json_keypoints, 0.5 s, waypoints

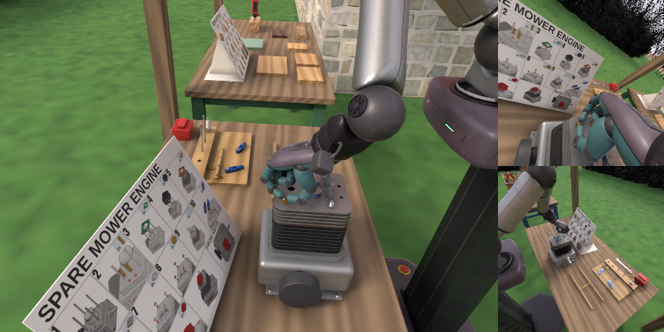R 480 224 217, 0 1 -100, 86 -51 0, 2, tips 17 34 106, 18 57 108, 7 45 63, -10 43 56, -22 42 51. Base. Camera 527 687 628, 4 -81 -59, -100 -6 3
{"arm": {"points": [479.4, 223.3, 337.3, 470.2, 229.6, 217.3, 489.3, 218.3, 217.3], "thumb": [17.4, 33.7, 106.4], "index": [18.4, 57.1, 108.4], "middle": [6.7, 44.7, 63.1], "ring": [-10.1, 42.6, 56.2], "little": [-21.9, 42.0, 50.9]}, "base": [0.0, 0.0, 0.000]}

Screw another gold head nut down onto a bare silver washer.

{"arm": {"points": [479.0, 228.6, 336.4, 480.7, 238.3, 216.4, 477.6, 218.5, 216.4], "thumb": [18.4, 43.6, 101.4], "index": [20.3, 48.8, 103.3], "middle": [6.7, 44.9, 63.7], "ring": [-10.4, 42.5, 56.3], "little": [-21.5, 42.0, 50.8]}, "base": [0.1, 0.0, 0.000]}
